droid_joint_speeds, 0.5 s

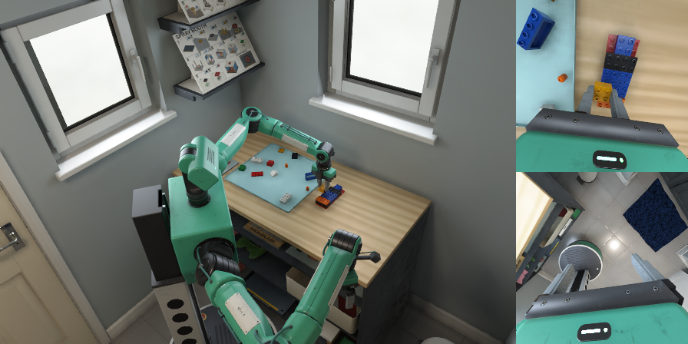R joints 133 71 -115 120 -71 98 -132, 447 -366 271, 0 0 -100, 0 -100 0, 110. L joints 103 50 -117 93 98 -73 75, 626 335 70, 0 0 -100, 58 -81 0, 30. Torso joints 613. Base. Camera 123 -1094 1374, 11 78 -62, 98 -20 -8

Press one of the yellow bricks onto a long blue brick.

[0.00, 0.00, 0.00, 0.00, 0.00, 0.00, 0.00, 0.00, -0.04, -0.06, 0.01, -0.07, 0.00, 0.01, 0.01, 0.84, 0.000, 0.000, 0.000, 0.000]
